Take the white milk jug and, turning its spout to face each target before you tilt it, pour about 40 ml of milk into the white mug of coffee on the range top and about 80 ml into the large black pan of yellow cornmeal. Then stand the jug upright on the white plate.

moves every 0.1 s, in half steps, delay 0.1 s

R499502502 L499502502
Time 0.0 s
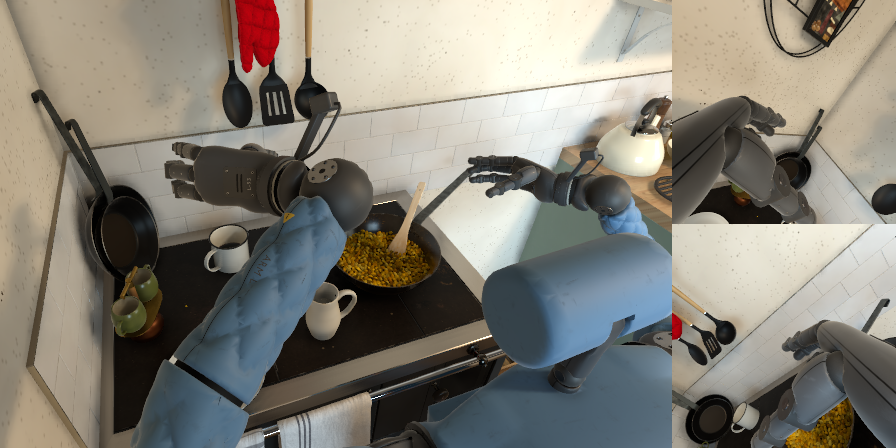C538 R579620444402520495497510599096t517487622i529606624m506607625r482607621e676669425 L467576381479540589598507520096t517513622i529394624m506393625r482393621e470594284

R499498502 L499498502
R500486500e497488497 L500488500e511484485
R500474500e494478493 L501474498e516468478
R501464498e496468490 L502462496e518456477
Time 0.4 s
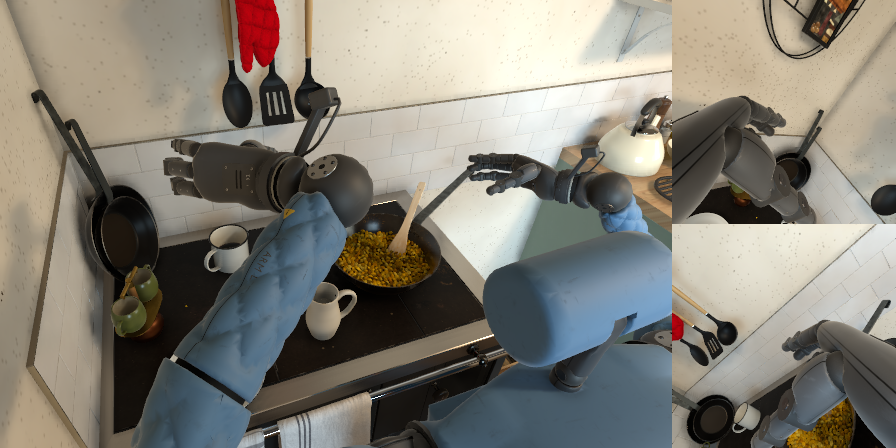C538 R579616443402520495497509600096t517487622i529606624m506607625r482607621e675667425 L468572380479539589598507520096t517513622i529394624m506393625r482393621e472591282

R500458500500500500500e495460491 L500458500500500500500e519450480
R498448504e492454494 L500448504e520446482
R498454504e494456493 L498454504e515450485
R499462502e498460488 L498460504e511454485
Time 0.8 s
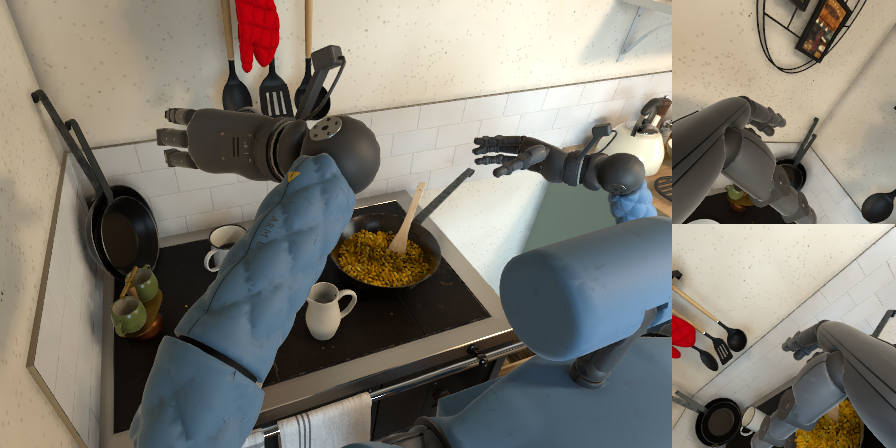C538 R580605443402520495497509600096t517487622i529606624m506607625r482607621e673657423 L468561380479539590598507520096t517513622i529394624m506393625r482393621e476579279

R499460502e498460488 L498460504e512454486
R498460504e500460489 L498462504e511456485
R498464504e500462489 L498464504e508458486
R500464504e498462490 L498462504e510456487
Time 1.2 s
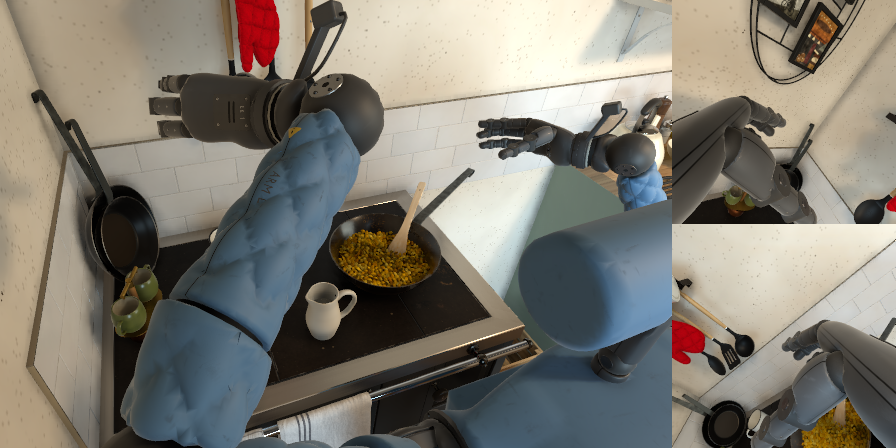C538 R580596443402520495497509600096t517487622i529606624m506607625r482607621e672649421 L468552380479539590598507520096t517513622i529394624m506393625r482393621e479568278

R500462504e498462490 L498460504e510456487
R498462504e499462491 L498462504e507456488
R498462504e499460491 L498462504e507456488
R498462504e499460491 L500462504e509456489
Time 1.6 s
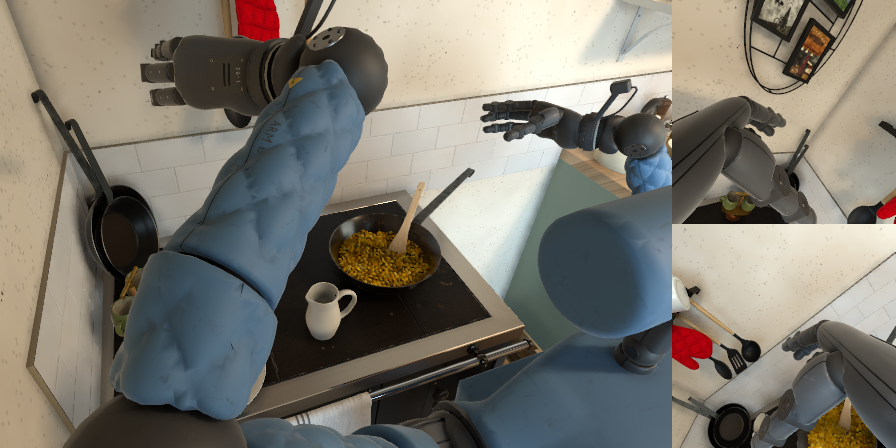C538 R580587443402520495497509600096t517487622i529606624m506607625r482607621e671641419 L468543380479539589598507520096t517513622i529394624m506393625r482393621e481558276

R498464504e497462492 L500464506e509456489
R498466506e497464492 L498464506e509456489
R498468506e497466492 L498468506e507458488
R498474504e500472489 L498476506e503462488
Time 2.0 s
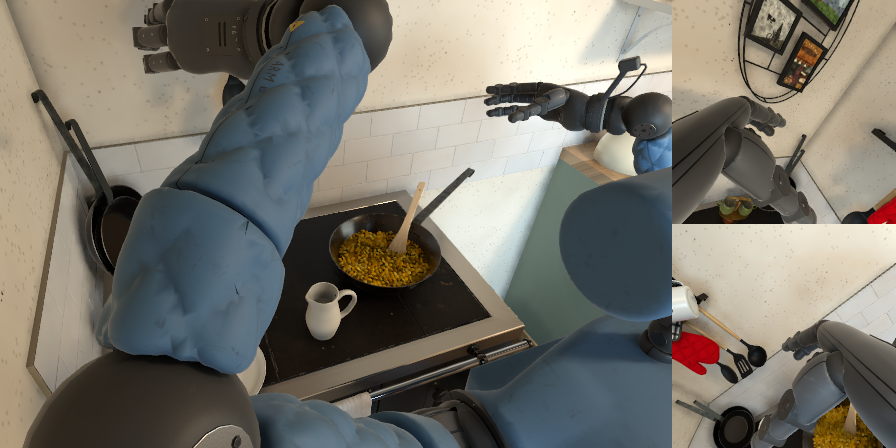C538 R579579443402520495497509600096t517487622i529606624m506607625r482607621e670633417 L468535381479539589598507520096t517513622i529394624m506393625r482393621e482547276

R498486504e499484491 L498486506e503474488
R498498506e497496497 L498496506
R498504506 L498502506498500499500
hold
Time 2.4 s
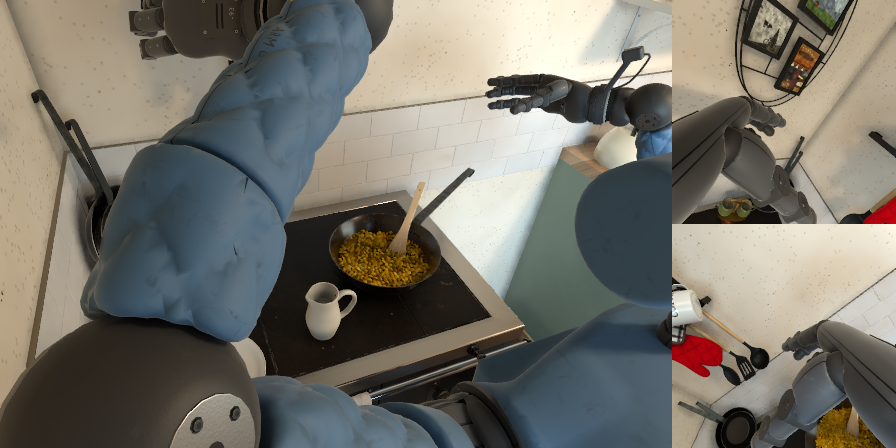C538 R579578444402520495497509600096t517487622i529606624m506607625r482607621e669632416 L467533381479540589598507520096t517513622i529394624m506393625r482393621e483544275

hold
hold
L478512500497500501500e474522496
L454528496496498500500e455538494
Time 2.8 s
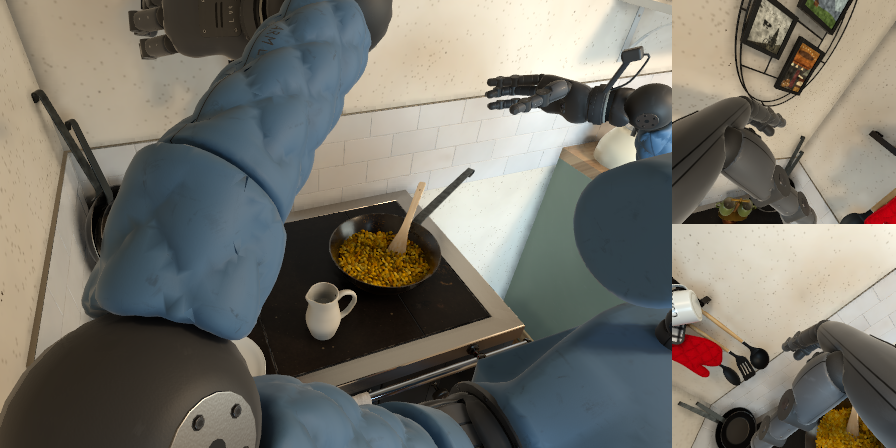C538 R580577444402520495497509600096t517487622i529606624m506607625r482607621e669632416 L466534381479540589598508520096t517513622i529394624m506393625r482393621e480545276

L431544495494498500500e452546486
L421554491491498501500
L420564490489498500500
L422572494489498500500
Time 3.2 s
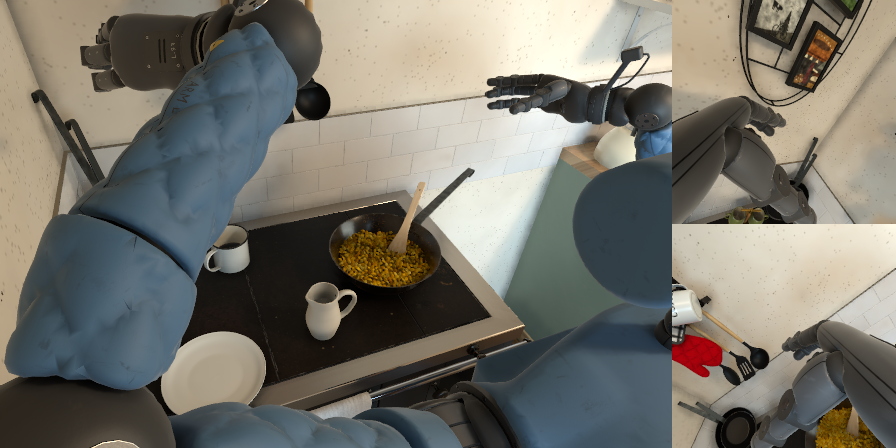C538 R579577443402520495497509600096t517487622i529606624m506607625r482607621e669632416 L450546378477546586597509521096t517513622i529394623m506393625r482393621e470555274

L428580496489500500500
L434584496488500497500
L442588500488500497500
L447592502489500500500
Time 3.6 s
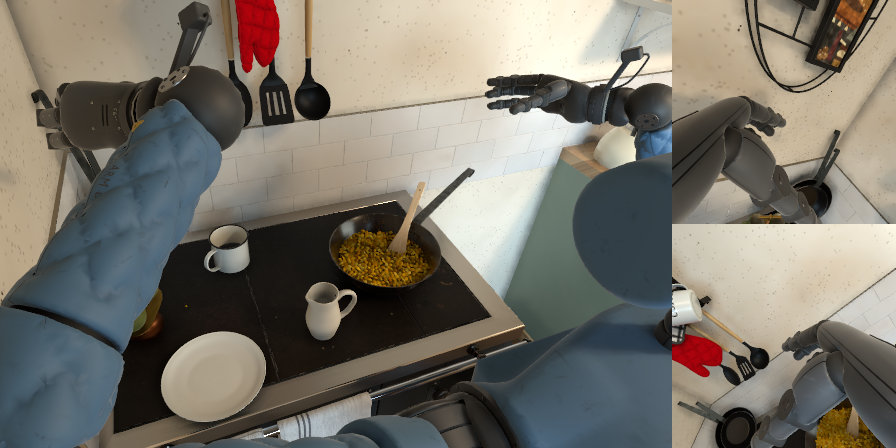C538 R579577444402520495497509600096t517487622i529606624m506607625r482607621e669632416 L436562377478552582598509520096t517513622i529394623m506393625r482393621e463565272

L455596505489502500500
L461600505487502499500
L469602507487502499500
L476602510488504497500e477582499
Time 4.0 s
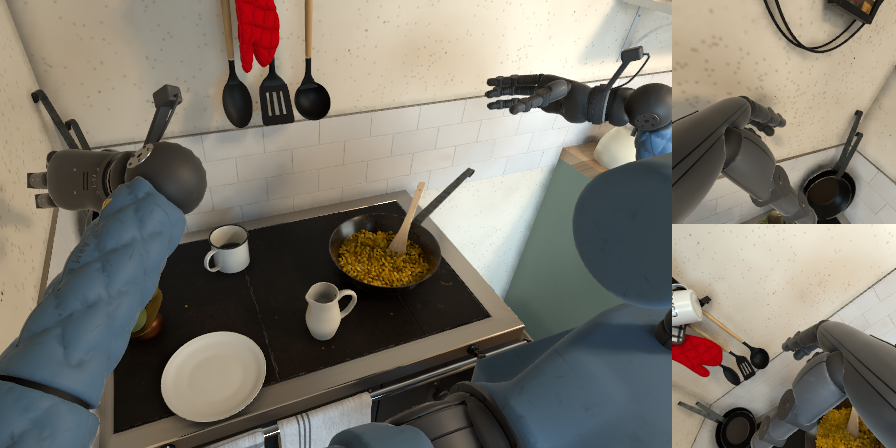C538 R579577444402520495497509600096t517487622i529606624m506607625r482607621e669632416 L427584377480560578598511517096t517513622i529394623m506393625r482393621e455581272

L486604512488506497500e487564495
L496606516487506499500e498528490
L505604519488506497500
L510604517488506497500
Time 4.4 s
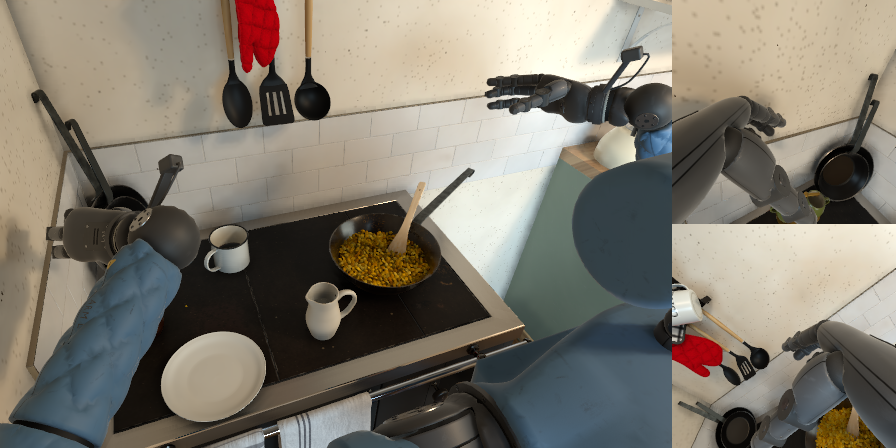C538 R579577443402520495497509600096t517487622i529606624m506607625r482607621e669632416 L425610379485567572599510511096t517513622i529394623m506393625r482393621e451596272

L520604519490508498500
L528602520490508498500
L536598522493510497500
L545594523493510497500
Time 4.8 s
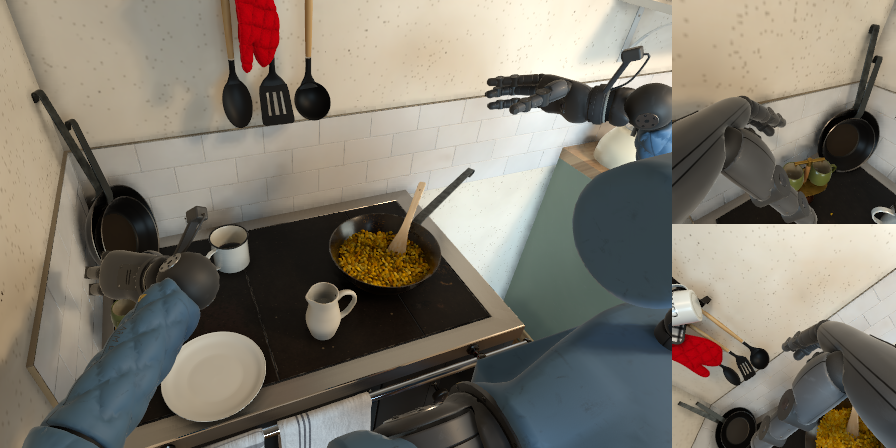C538 R579577444402520495497509600096t517487622i529606624m506607625r482607621e669632416 L431633382491572569599509504096t517513622i529394623m506393625r482393621e450602275

L553588524493510497500
L561586525493510497500
L568578524494510498500
L576572525497510497500
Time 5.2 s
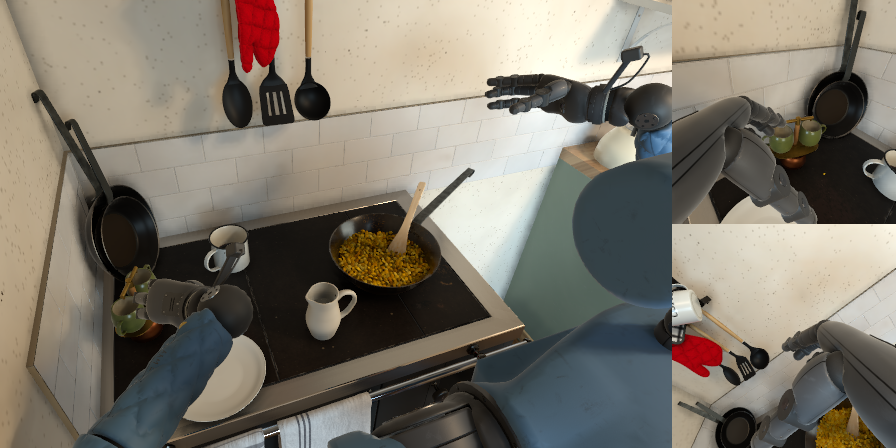C538 R579577444402520495497509600096t517487622i529606624m506607625r482607621e669632416 L445651387497576565600507496096t517513622i529394623m506393625r482393621e448618281

L582562526497508497500
L588556524497508497500
L592546523500510496500
L597536523500508494500e522568542
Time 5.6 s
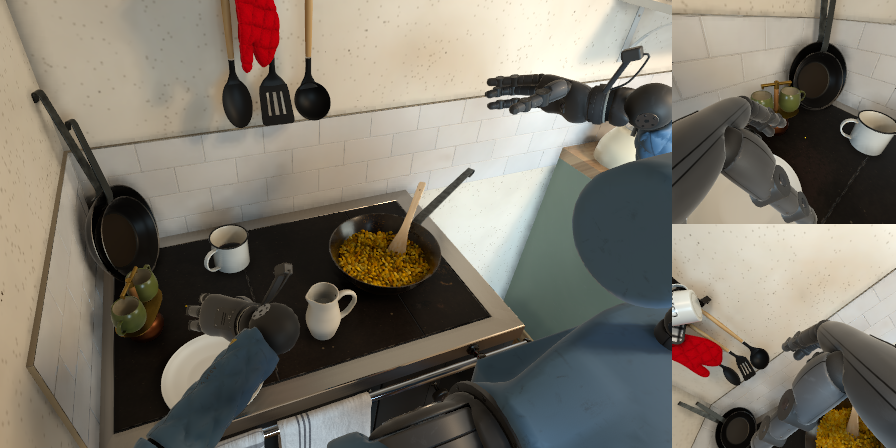C538 R579577444402520495497509600096t517487622i529606624m506607625r482607621e669632416 L464664392504576564599505489096t517513622i529394623m506393625r482393621e452637290

L592522519500506494500
L584512518502506494500
L566508512502504496500
L546502508499502497500
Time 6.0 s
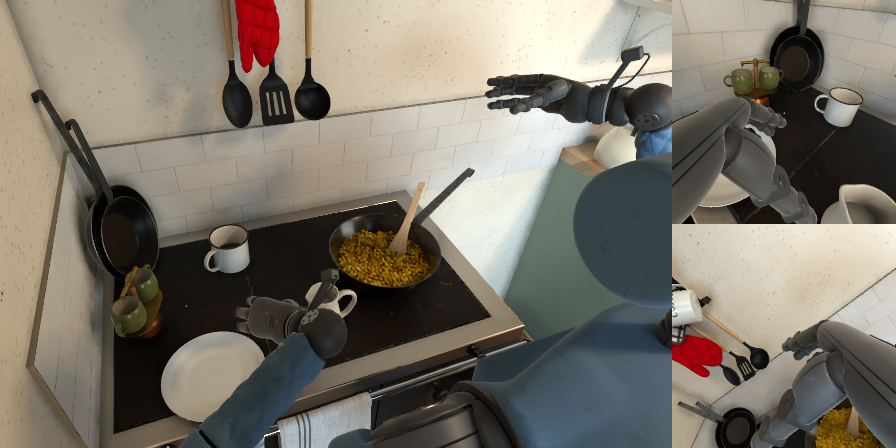C538 R579577444402520495497509600096t517487622i529606624m506607625r482607621e669632416 L483667395509575565599501485096t517513622i529394623m506393625r482393621e458650300

L524500506499502497500
hold
hold
hold
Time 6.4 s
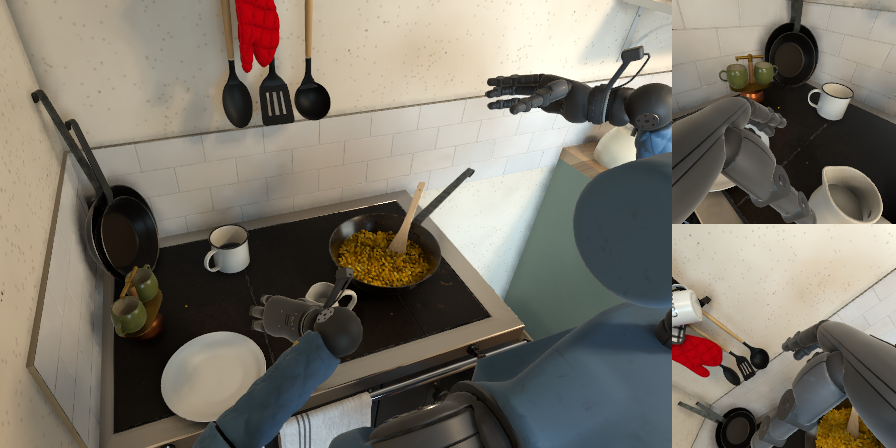C538 R579577444402520495497509600096t517487622i529606624m506607625r482607621e669632416 L486666395510575565599500484096t517513622i529394623m506393625r482393621e459652302

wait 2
L498504504
L498506504
L498504504
hold
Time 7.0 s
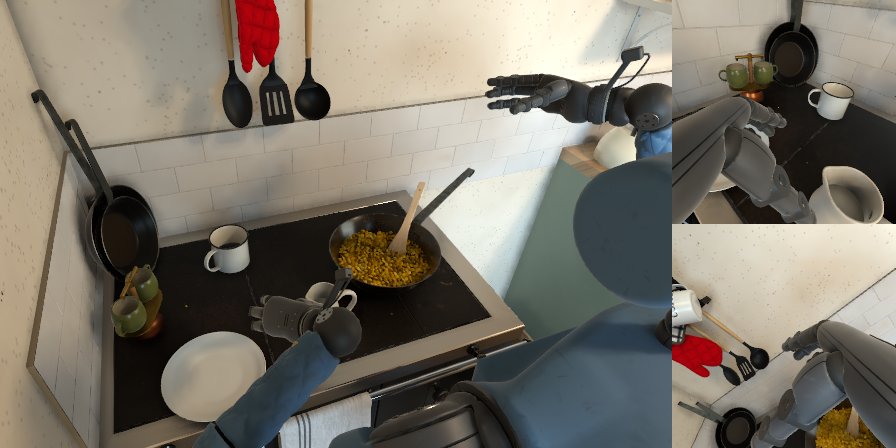C538 R579577444402520495497509600096t517487622i529606624m506607625r482607621e669632416 L486667395510575565599500484096t517513622i529394623m506393625r482393621e459652302

hold
L510510508503500499500
L521522517504500500500
L532532522507500499500e520526515
L539538527510502498500
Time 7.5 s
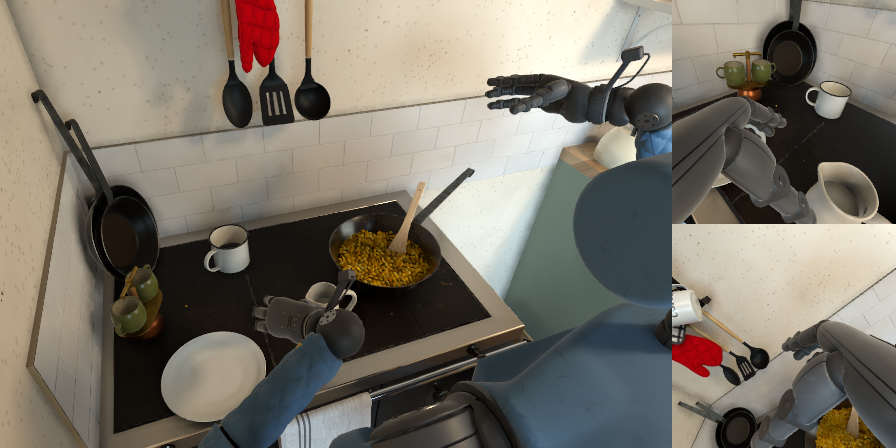C538 R579577444402520495497509600096t517487622i529606624m506607625r482607621e669632416 L489670398511574567599500484096t517513622i529394623m506393625r482393621e462656304

L540540530512502498500
L538542529512500498500
L529538529509500499500
L521532528
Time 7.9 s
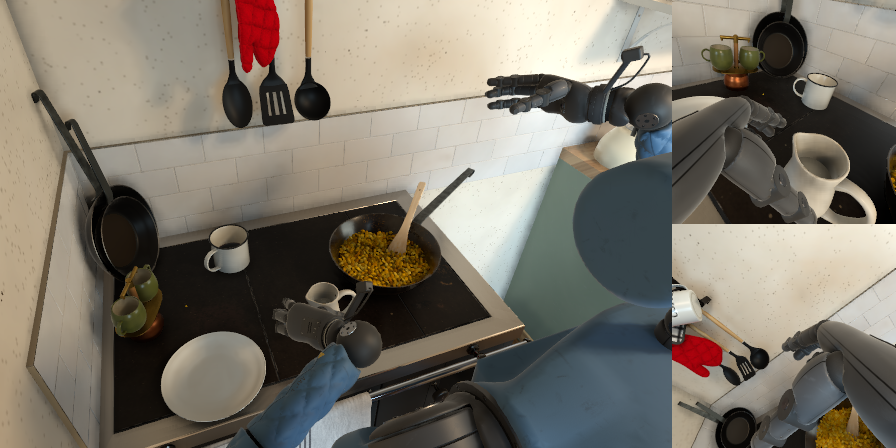C538 R579577444402520495497509600096t517487622i529606624m506607625r482607621e669632416 L498678404512568572599500483096t517513622i529394623m506393625r482393621e469664308

L513524525503500499500
L507516520
L502510512
hold
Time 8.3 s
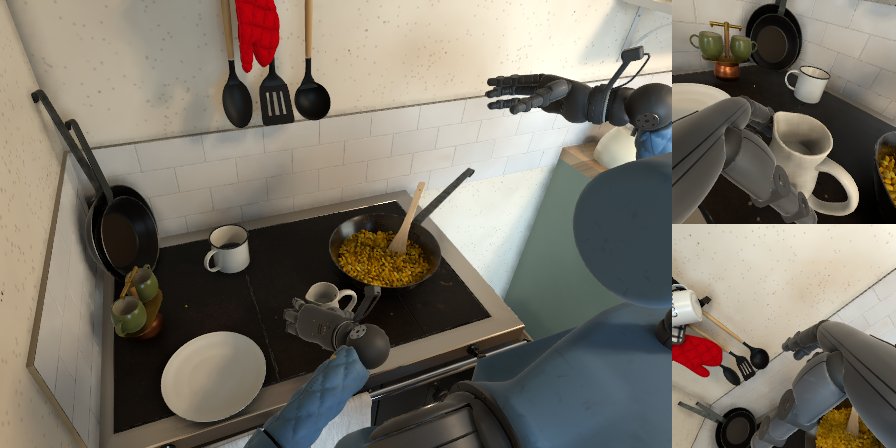C538 R579577444402520495497509600096t517487622i529606624m506607625r482607621e669632416 L500682408512567574599500484096t517513622i529394623m506393625r482393621e472666310

hold
Lt500498501i500502501m500503500r500503500
Lt500492502i499508501m500508500r501508500
Lt500489501i499511501m500512500r501512500
Lt500490501i499511500m500512500r501512500
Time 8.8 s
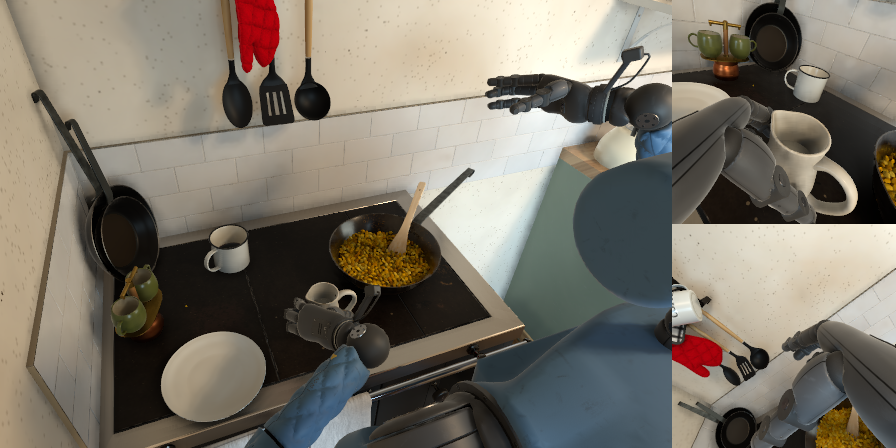C538 R579577444402520495497509600096t517487622i529606624m506607625r482607621e669632416 L500682409512567574599500483088t517506624i528402625m506400625r483401621e472666310

Lt500488500i499511500m500512500r501512500
Lt500488500i499512500m500512500r501512500
Lt500488500i499512500m500512500r501512500
Lt500497500i500505500m500507500r501506500
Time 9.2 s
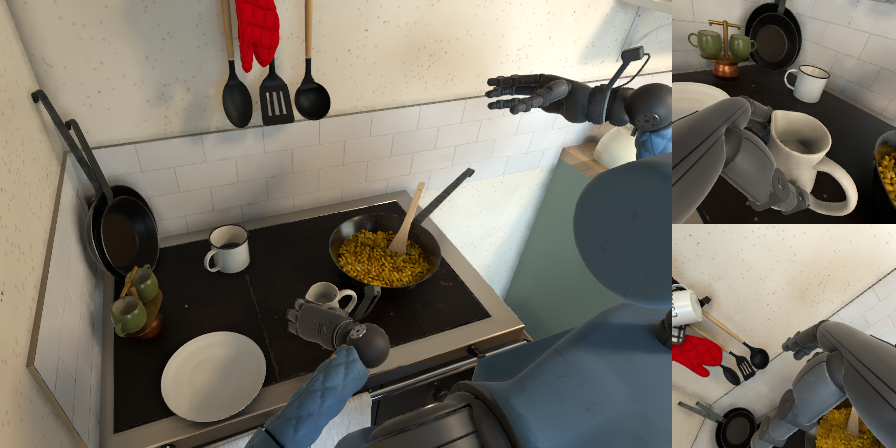C538 R579577444402520495497509600096t517487622i529606624m506607625r482607621e669632416 L500682409512567574599500483064t517495624i527416625m506413625r484416621e472666310

Lt500488500i500503500m500502500r500502500
Lt501473498i499510500m500505499
Lt502462494i499516498m500508498
Li499517498m500510498
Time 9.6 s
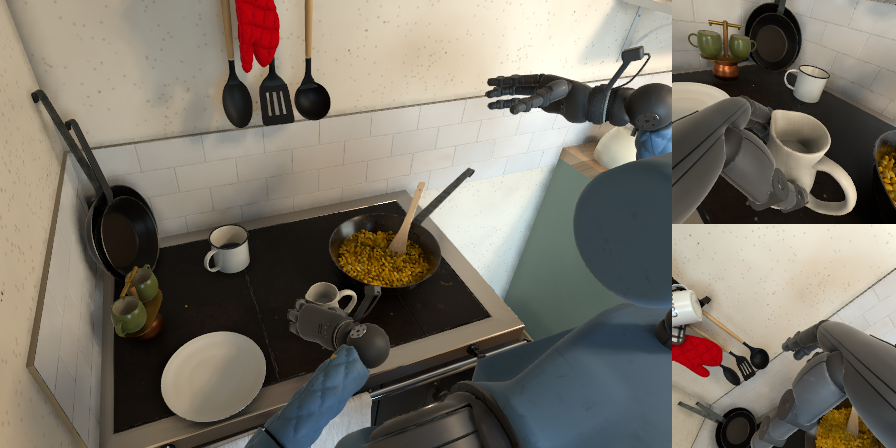C538 R579577444402520495497509600096t517487622i529606624m506607625r482607621e669632416 L500682408512567574599500483061t516492624i527415625m506412625r484417621e472666310

Lt503464493i498521497m500514498r500506499
Lm500515498
Lt503466493
Lt503465493
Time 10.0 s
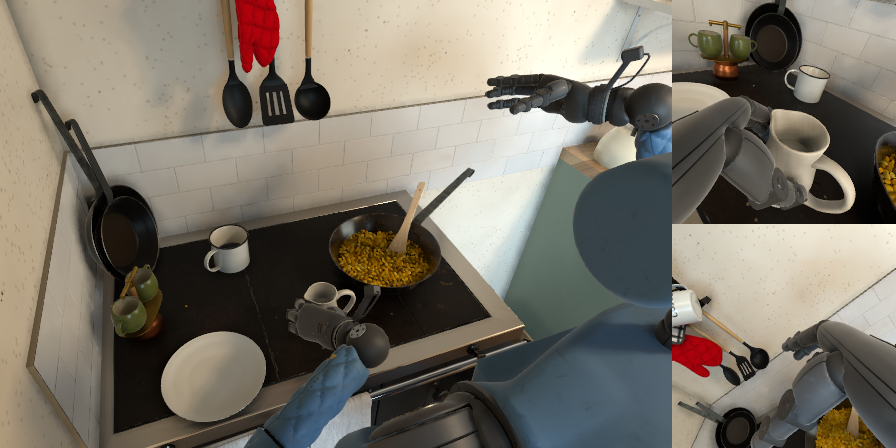C538 R579577444402520495497509600096t517487622i529606624m506607625r482607621e669632416 L500682409512567574599500484060t516491624i527415625m506412625r484418621e472666310

hold
hold
hold
hold
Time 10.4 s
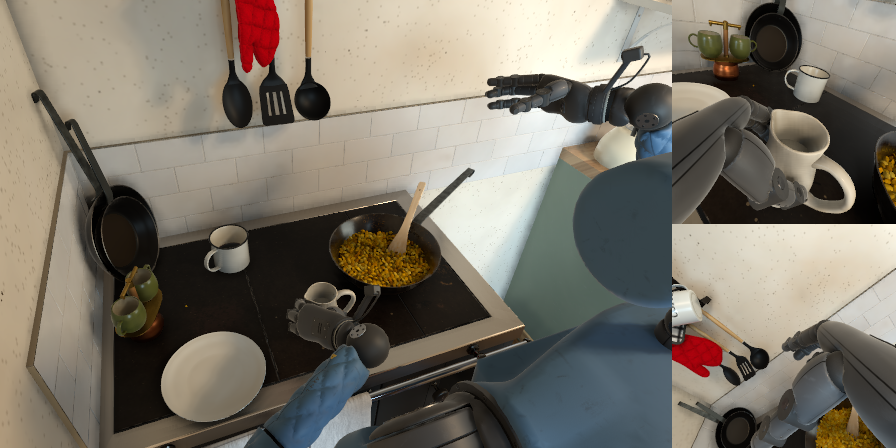C538 R579577444402520495497509600096t517487622i529606624m506607625r482607621e669632416 L500682409512567574599500484060t517491624i527415625m506413625r484418621e472666310

hold
hold
hold
hold
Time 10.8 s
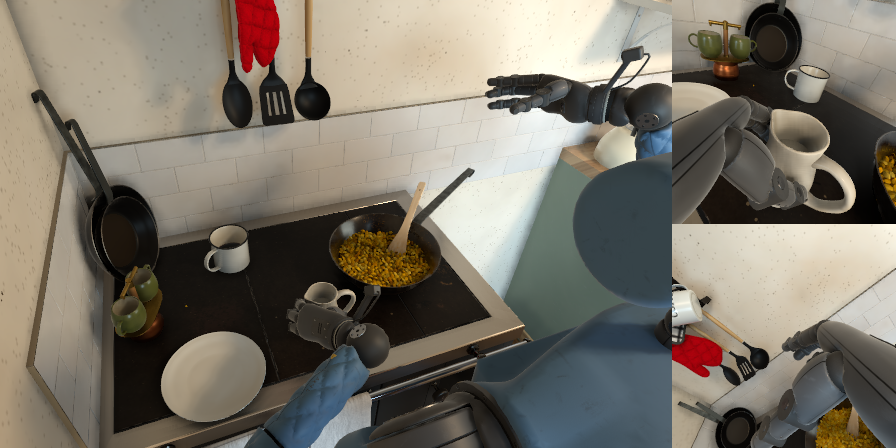C538 R579577444402520495497509600096t517487622i529606624m506607625r482607621e669632416 L500682409512567574599500484060t517491624i527415625m506413625r484418621e472666310

hold
hold
hold
hold
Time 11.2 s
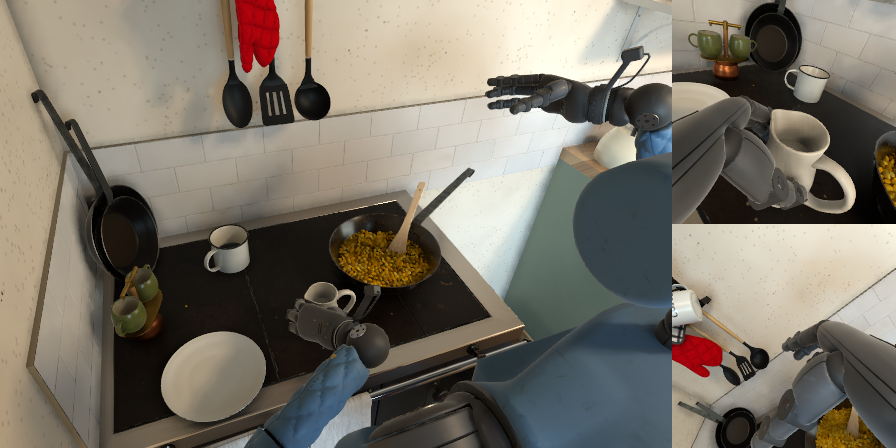C538 R579577444402520495497509600096t517487622i529606624m506607625r482607621e669632416 L500682409512567574599500484060t517491624i527415625m506413625r484418621e472666310

hold
hold
hold
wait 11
L499502502500502500500
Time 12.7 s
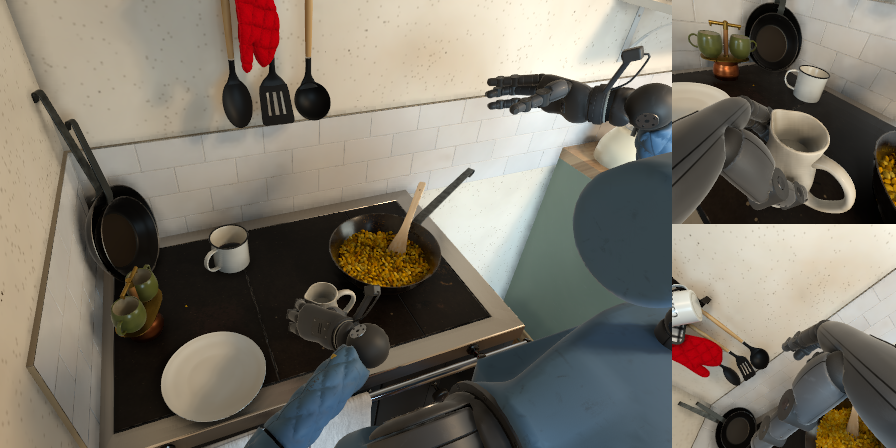C538 R579577444402520495497509600096t517487622i529606624m506607625r482607621e669632416 L500682409512567574599500484060t517491624i527415625m506413625r484418621e472666310

L497500501498508499500
L497500501498516499500e473476482
L495498502500524500500t504465493r500505500
L494496504500532500500
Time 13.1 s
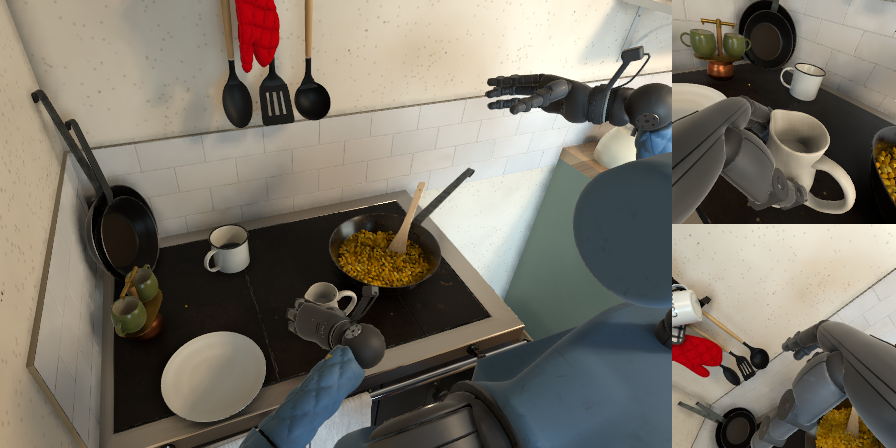C538 R579577444402520495497509600096t517487622i529606624m506607625r482607621e669632416 L500682408519567572597500475060t517491624i527416625m506413625r484418621e468662307

L494496504500536500500
L495496502503536499500
L493496501503536499500
L494498504500538500500
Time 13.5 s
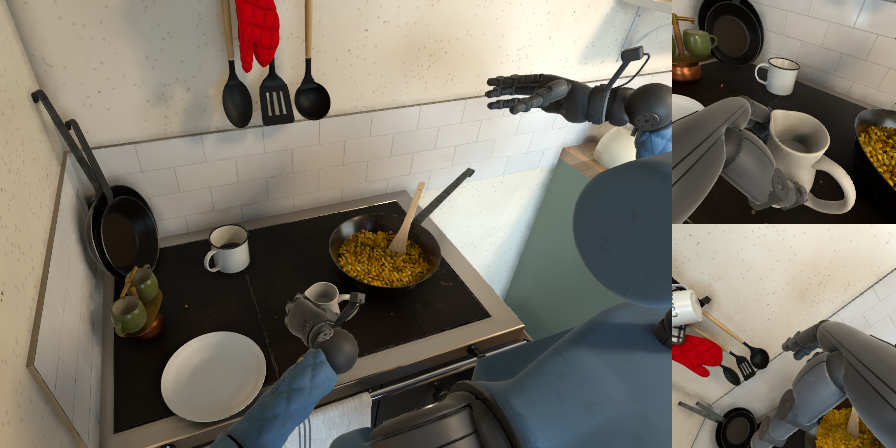C538 R579577444402520495497509600096t517487622i529606624m506607625r482607621e669632416 L500682408537567565587500450060t517491624i527416625m506413625r484419621e460652300

L493498506500538500500
L496500505500538500500
L496500505500538500500
L496500505500536500500
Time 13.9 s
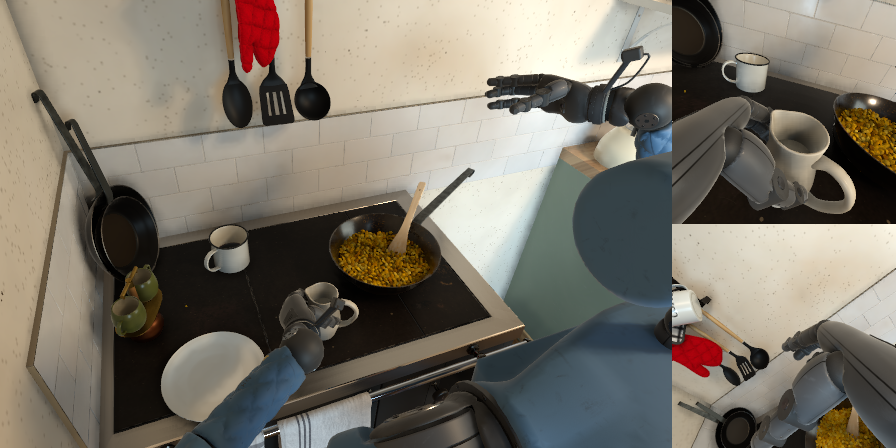C538 R579577444402520495497509600096t517487622i529606624m506607625r482607621e669632416 L500682409554567551568500427060t517491624i527416625m506413625r484419621e454643298

L496498505500536500500
L496498505498536499500
L496498505501530498500e480444518
L496498505501524498500
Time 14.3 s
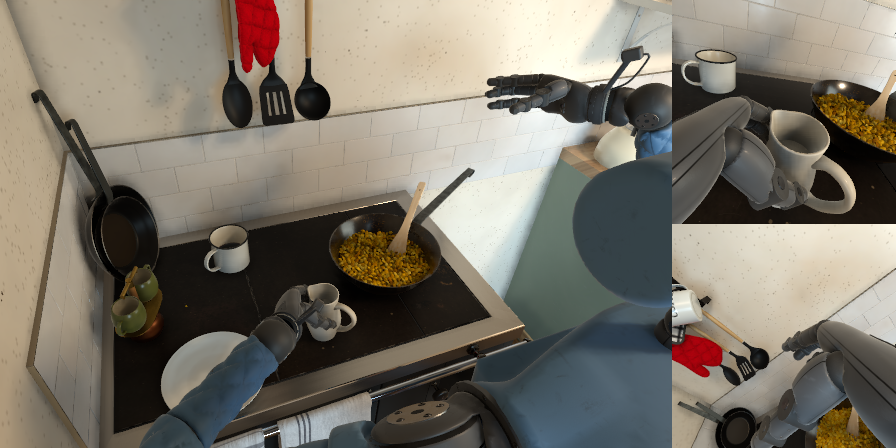C538 R579577444402520495497509600096t517487622i529606624m506607625r482607621e669632416 L500682409566567534546500411060t517491624i527416625m506413625r484419621e450632302

L496500505500522500500
L496498505500520500500e492462518
L496498505500518500500
L496498505500516500500
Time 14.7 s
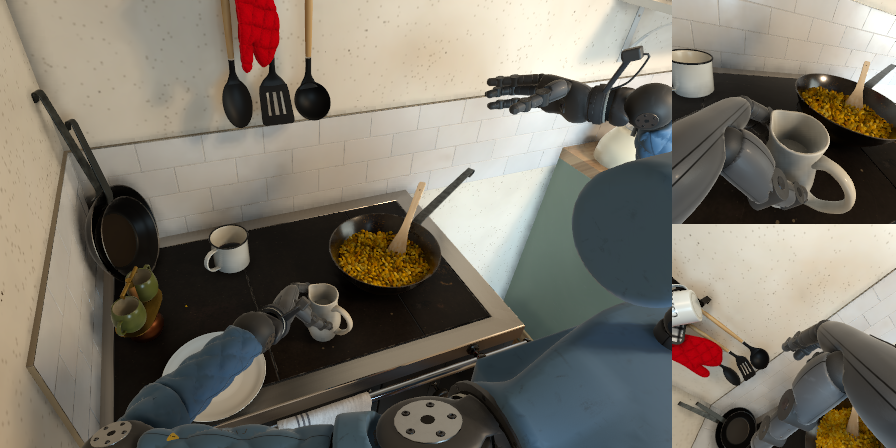C538 R579577444402520495497509600096t517487622i529606624m506607625r482607621e669632416 L499682409571567524531500405060t517491624i527416625m506413625r484419621e448624307

L498500506500516500500
L498502504498518499500
L498500504498524499500e509534499
L498500506500532500500
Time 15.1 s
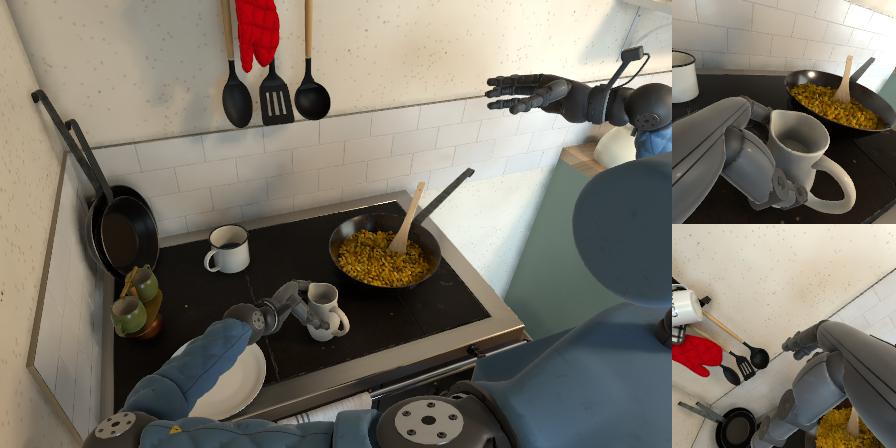C538 R579577444402520495497509600096t517487622i529606624m506607625r482607621e669632416 L499682409573567513518500402060t517491624i527416625m506413625r484419621e450629309

L498502506500534500500
L499504508500532500500
L500504506500524500500
L498504504500516500500
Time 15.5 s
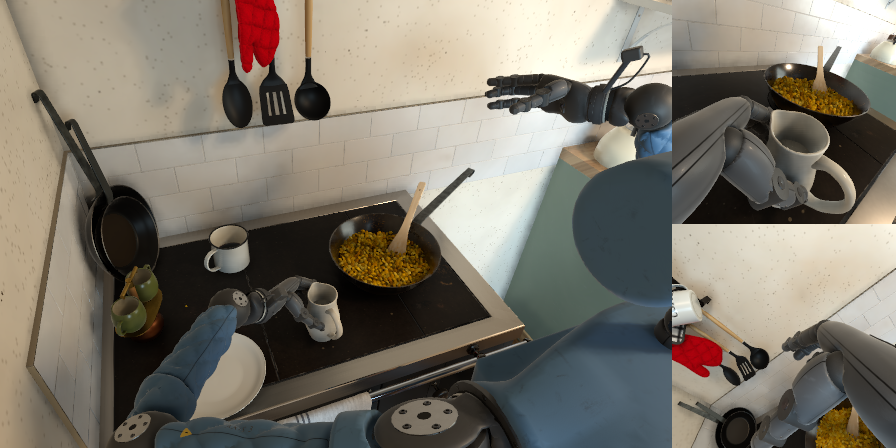C538 R579577444402520495497509600096t517487622i529606624m506607625r482607621e669632416 L499682409575567496494500400060t517491624i527416625m506413625r484419621e452635315

L499504502500510500500
hold
hold
hold
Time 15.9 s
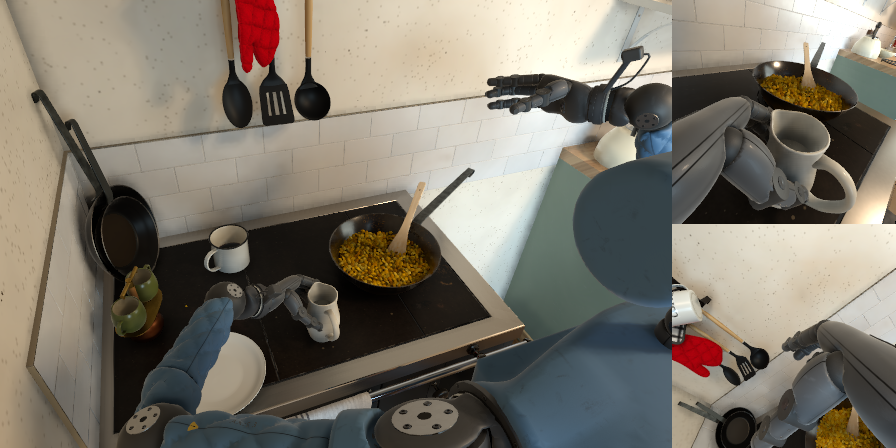C538 R579577443402520495497509600096t517487622i529606624m506607625r482607621e669632416 L499682409574566491488500401060t517492624i527416625m506413625r484419621e453635316

hold
hold
hold
hold
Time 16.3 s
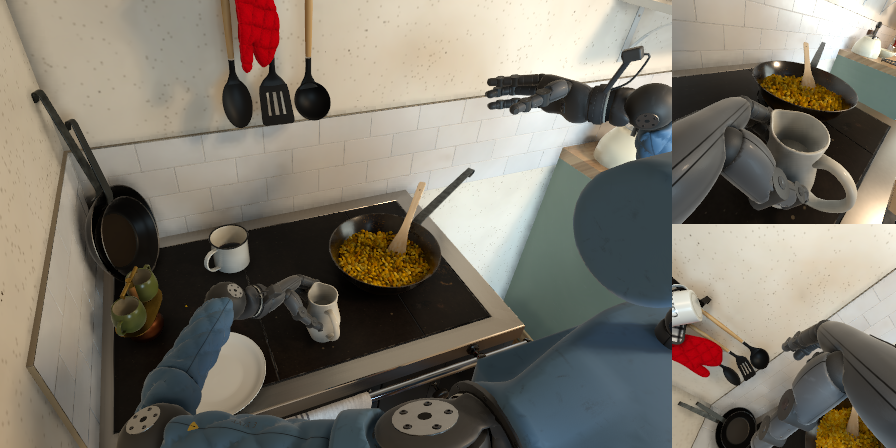C538 R579577444402520495497509600096t517487622i529606624m506607625r482607621e669632416 L499682409574567491488500401060t518492624i527416625m506413625r484419621e453635316

hold
hold
Lt502472496i499515499m500510499r500503500
Lt500490500i500505500m500503500r500501500
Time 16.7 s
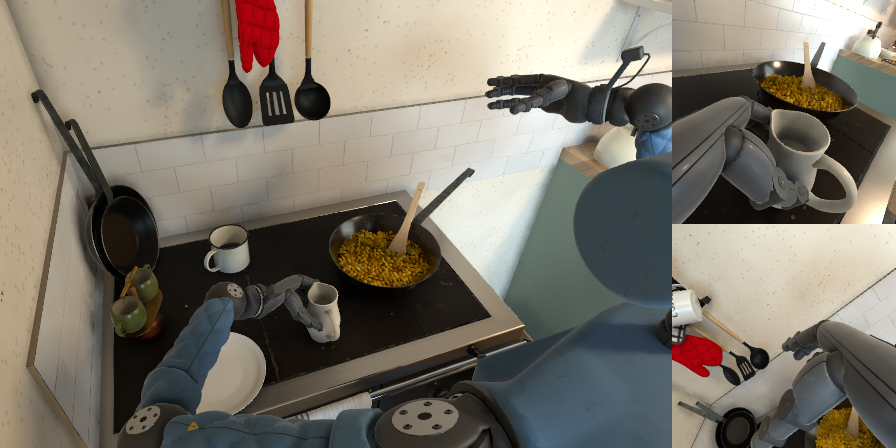C538 R579577444402520495497509600096t517487622i529606624m506607625r482607621e669632416 L499682409574567491488500401060t518492624i527416625m506413625r484419621e453635316

Lt500501500i500499500m500499500r500499500
Lt500501500i500499500m500499500r500498500
Lt500501500i500498500m500498500r500497500
Lt500501500i500497500m500497500r500497500
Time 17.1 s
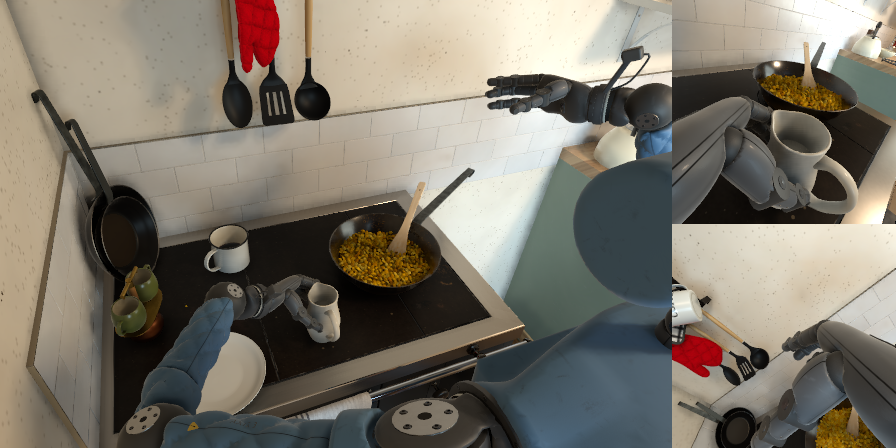C538 R579577444402520495497509600096t517487622i529606624m506607625r482607621e669632416 L499682409574567491488500401065t518495624i527415625m506412625r484418621e453635316

Lt500505500i501494500m500494500r499493500
Lt499511499i501490500m500489500r499487500
Li501490500m500490500r499487500
Lt499506500m500494500r499490500
